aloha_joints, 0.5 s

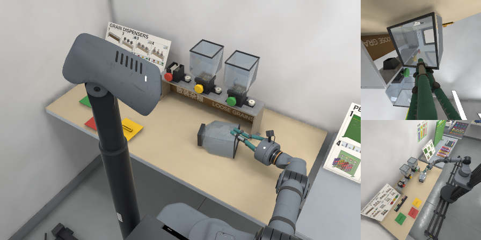R joints 74 -82 98 35 76 86 -11, 635 205 121, 21 97 -7, -84 14 -53, 9. Torso joints 734. Base. Camera -333 -166 1164, 60 41 -69, 56 -83 -1
[1.292, -1.434, 1.716, 0.609, 1.332, 1.502, -0.198, 0.07, 0.734, 0.000, 0.000, 0.000]

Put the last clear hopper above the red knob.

[1.436, -1.605, 1.575, 0.715, 1.307, 1.393, -0.151, 0.00, 0.734, 0.000, 0.000, 0.000]
